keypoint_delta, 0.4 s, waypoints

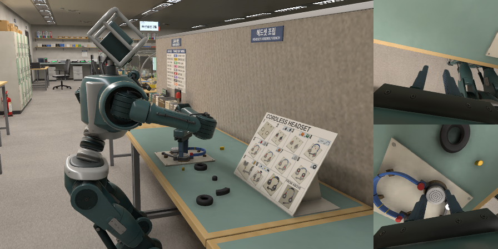R -15 474 1583, 0 100 0, -38 0 -92, 45. L -290 335 1926, 0 100 0, 31 0 -95, 37. Base. Camera 517, 0 21 98, 100 0 0

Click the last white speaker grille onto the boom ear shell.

R500504499506499512496499490 L500500500 B500500500
